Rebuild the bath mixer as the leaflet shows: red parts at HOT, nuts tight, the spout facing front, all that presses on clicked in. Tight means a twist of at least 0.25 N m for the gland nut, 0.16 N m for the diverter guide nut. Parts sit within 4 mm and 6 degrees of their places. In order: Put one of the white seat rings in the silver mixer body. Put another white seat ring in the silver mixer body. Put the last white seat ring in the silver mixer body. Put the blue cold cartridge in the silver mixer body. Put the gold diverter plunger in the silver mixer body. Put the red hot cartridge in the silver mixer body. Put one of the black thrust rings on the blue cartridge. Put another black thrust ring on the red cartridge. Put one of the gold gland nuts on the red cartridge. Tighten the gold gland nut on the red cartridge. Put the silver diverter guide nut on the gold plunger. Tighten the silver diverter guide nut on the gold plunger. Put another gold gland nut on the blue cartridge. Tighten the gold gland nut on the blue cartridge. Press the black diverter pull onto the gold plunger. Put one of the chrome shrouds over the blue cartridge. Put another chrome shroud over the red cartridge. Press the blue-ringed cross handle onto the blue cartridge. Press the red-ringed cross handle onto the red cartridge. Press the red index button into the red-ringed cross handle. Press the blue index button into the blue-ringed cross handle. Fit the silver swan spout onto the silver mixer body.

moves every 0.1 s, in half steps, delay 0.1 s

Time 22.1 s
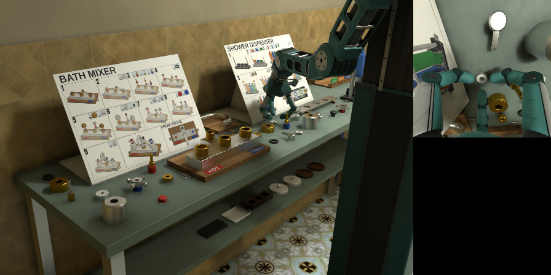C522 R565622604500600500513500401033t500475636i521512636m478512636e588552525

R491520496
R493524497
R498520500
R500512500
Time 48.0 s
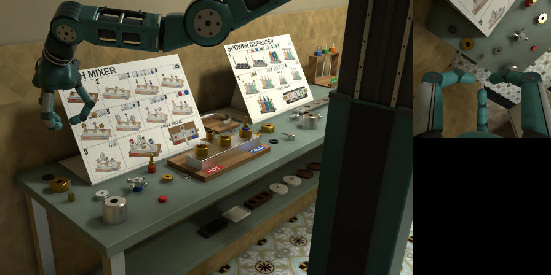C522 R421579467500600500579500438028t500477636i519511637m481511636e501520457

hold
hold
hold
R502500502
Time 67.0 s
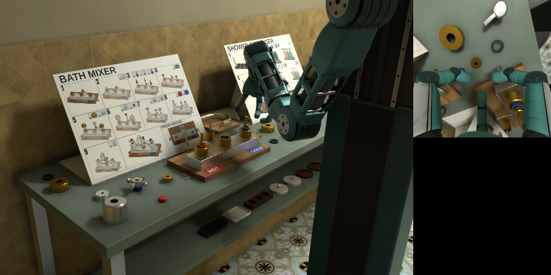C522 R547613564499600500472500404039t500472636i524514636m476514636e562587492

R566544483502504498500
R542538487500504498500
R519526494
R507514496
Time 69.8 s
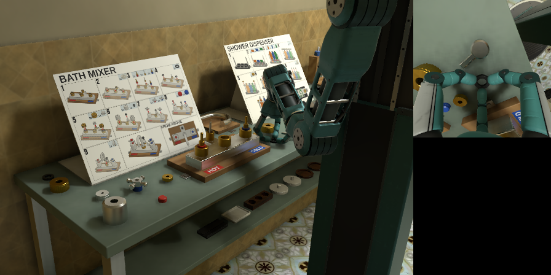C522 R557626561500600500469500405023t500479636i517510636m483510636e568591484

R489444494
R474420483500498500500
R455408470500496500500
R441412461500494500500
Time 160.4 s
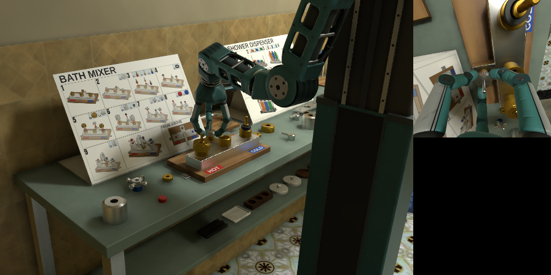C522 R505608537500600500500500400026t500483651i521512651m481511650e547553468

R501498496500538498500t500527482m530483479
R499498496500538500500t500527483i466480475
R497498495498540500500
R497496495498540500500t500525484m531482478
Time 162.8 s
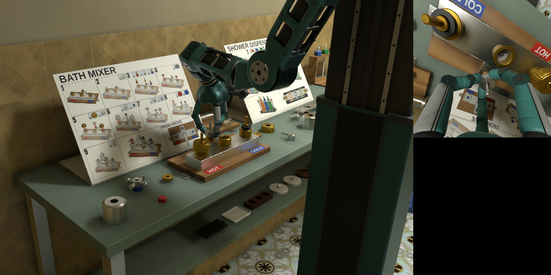C522 R507608538501600500427501431021t500490649i520512651m480512650e537548477

Ri464482474m535483474
Ri464482474m535483474
Rt500512493i471486482m528487482
Rt500504498i489495496m511495496
R489498494t500499500i500500501m500500501
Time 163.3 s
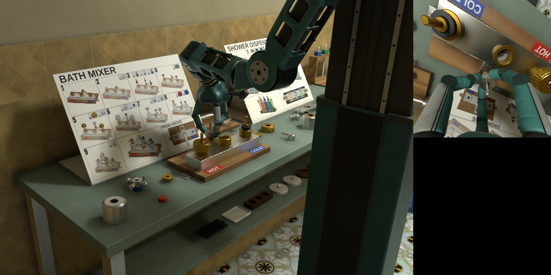C522 R507608538501600500427501432022t500490649i521512651m479512650e537548477

R489496496t500499500i501500500m499500500
R491498496t500499499i500500499m499501499
R495500497500494500500t500500499i500500499m498501500
R495502497500484500500t500495499i503502499m495503500
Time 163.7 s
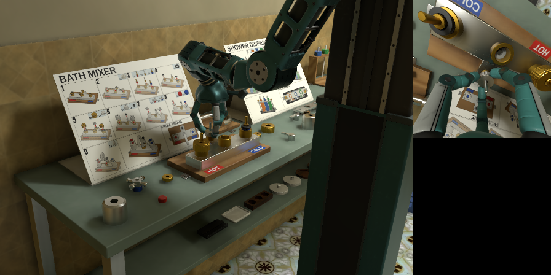C522 R506608537501600500427501432029t500484650i523514652m478513650e537548477

R498502498500474502500t500487501i506503500m494504501
R498502498498466502500t500485501i506503500m495503501
R500500498498462500500t500489502i502501501m498501501
R500500498500460500500t500497501i499499501m501500501
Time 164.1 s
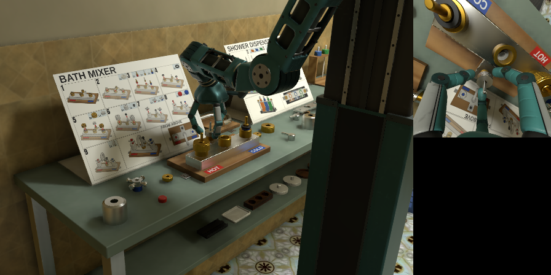C522 R505608537500600500442500419046t500471651i528516652m472516651e540550474

R502500498500460500500
R502502498500460500500
R500502498500460500500
R499502496500460502500
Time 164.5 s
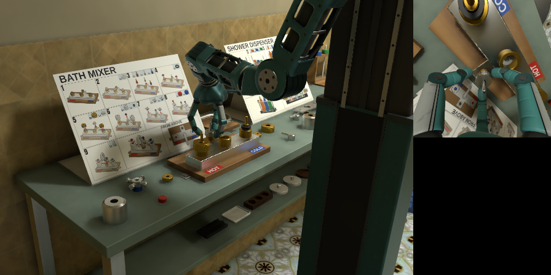C522 R505608537501600500467500406043t500470652i525514652m473515652e543552471

R501502496500460502500i503502501
R502500498500460502500
R502500498500462500500i504502501
R500500498500462502500
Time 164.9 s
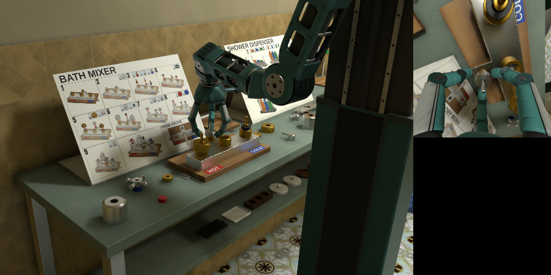C522 R505608537500600500496500400043t500470652i525515652m474515652e547554468

R498502498500460502500i503502501
R498500498500460502500
R498498498500464500500i499500500
R500500498500470500500
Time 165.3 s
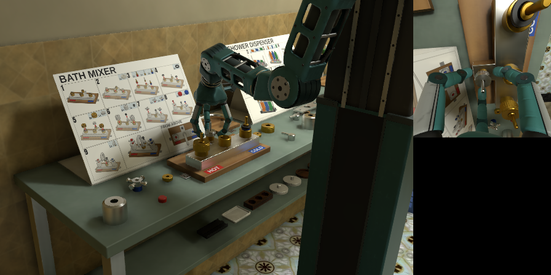C522 R504608536500600500524500403046t500470652i528516653m474515652e549554467

R500500500500478500500i498499499
R500500500500486502500
R500500500500492502500
hold
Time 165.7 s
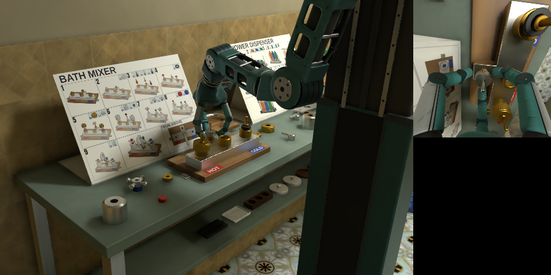C522 R504608536499600500538500407044t500470652i527515652m474515652e550555466

hold
R500498502t500502500i498499500m502499500
R502498502t500504500i496498500m504498500
hold
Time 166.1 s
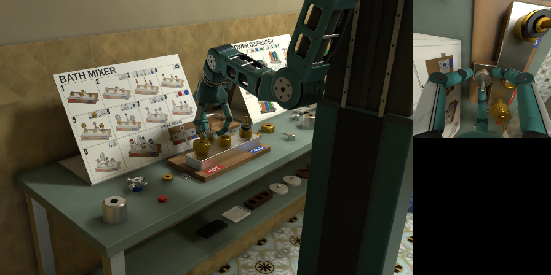C522 R505608536499600500538500408041t500472652i525514652m475514652e550555466

R502500502500502498500t500504500i496498500m504498500
R500500502500516500500t500504500i496498500m504498500
R500500500500530500500t500504500i496498500m504498500
R500500498500538500500t500504500i496498500m504498500
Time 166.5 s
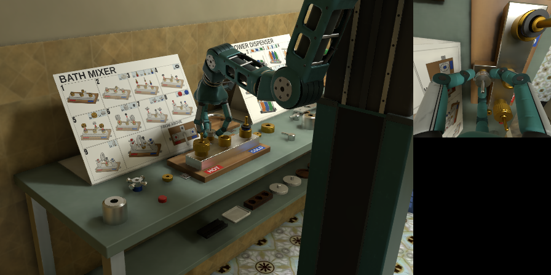C522 R505608536499600500528500404031t500477652i521512652m479512652e550554467

R500500500500538500500t500504500i499500500m499500500
R500500500500538500500t500504498i493496497m506496497
R500500500500538498500t500515493i479488488m522488488
R500500500500540498500t500525485i467481476m534481476
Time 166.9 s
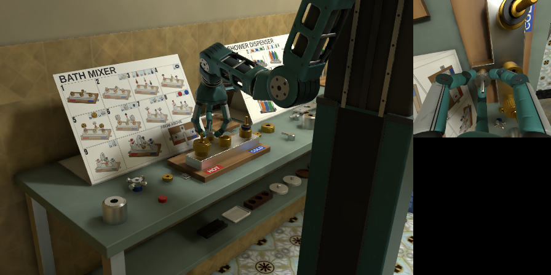C522 R505608536499600500501500400026t500479652i519511652m481511652e547554468

R498498500500540500500t500528483i464479472m536479472
R500498500500538500500
R500498500500538500500m534480474
R500500500500500500500
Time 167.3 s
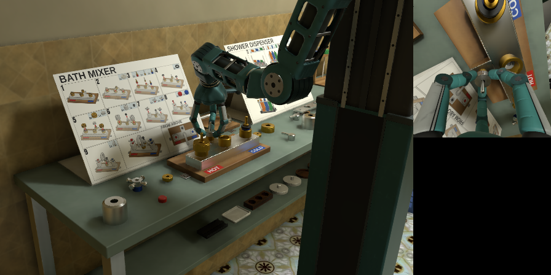C522 R505608537500600500474500403025t500481651i519511652m482510651e544552470

hold
hold
hold
hold
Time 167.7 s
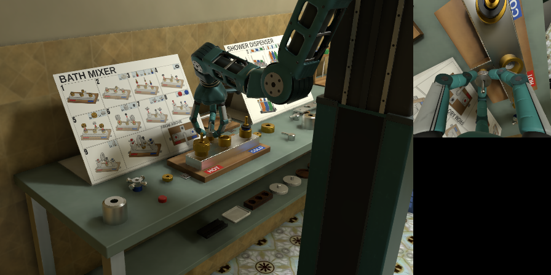C522 R505608536499600500480500402025t500481651i520511652m483510651e545553469

R502500498500502500500
R502500498500514500500
R502500498500526500500
R502500498500530500500
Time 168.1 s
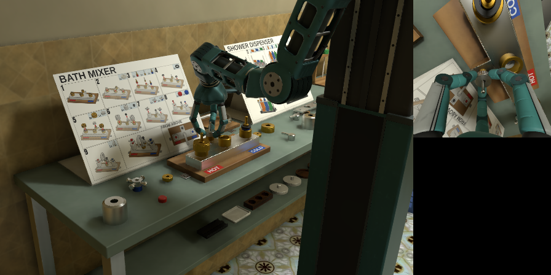C522 R505608537499600500472500404024t500481651i519511652m482510651e544552470

R500500498500528500500
R500500498500518500500t500525485i463479471m535481474
Rm535481474
Rm535482473
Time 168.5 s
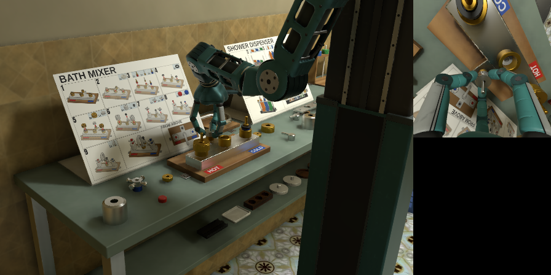C522 R505608537499600500460500408025t500481651i519511652m482510651e542552471

Rm535482473
Rt500520490i470483481m528485482
R498498498t500507497i489494495m511495495
Rt500499500i500500501m500500501
R500496498t500499500i501500500m499500500
R500494498t500499500i501501500m499501500
R500486498t500499499i501501499m498501499
R498470498t500495499i504503499m495503499
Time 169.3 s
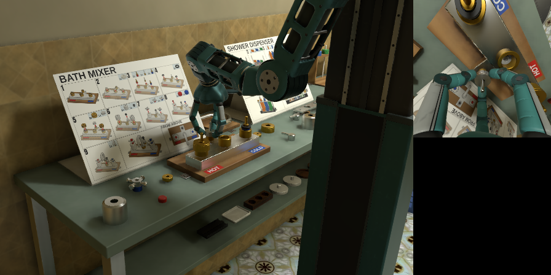C522 R505608536499600500460500408030t500478651i522512653m480512652e542552471

R495450495t500486500i509505500m489506500
R487434488500502500500t500486501i510506500m489506501
R474434475500504500500t500491502
R462442461500504498500t500497501
